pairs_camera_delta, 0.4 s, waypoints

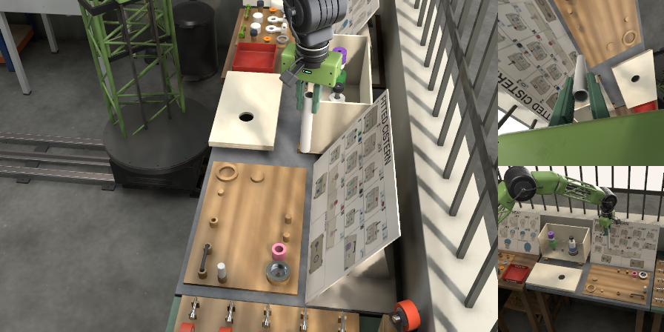R 124 -118 1131, 2 71 71, -92 -25 28, 21. Base. Camera 1819, -2 -70 -71

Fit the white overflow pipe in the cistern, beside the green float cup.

position x=+50 y=-124 z=+78 rotation rx=+0.3 ry=-0.1 rz=+0.0 grip=-10 | base forward=+0 left=+0 turn_left=+0.0
